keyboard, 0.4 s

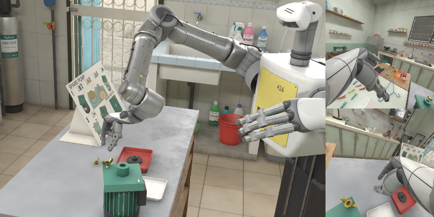R -149 628 1192, -26 96 -9, -67 -11 74, 10, tips 16 32 135, 16 70 136, 7 47 76, -11 43 70. L 220 328 734, -67 62 40, 69 33 65, 104, tips 9 10 133, 25 -112 135, 7 -113 135, -11 -113 131. Base. Camera 818, 2 38 93, 100 -6 0

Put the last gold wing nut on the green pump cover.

R> a23 f43 w75 i2 q13 j4 middle 0 -1 1 L> s1
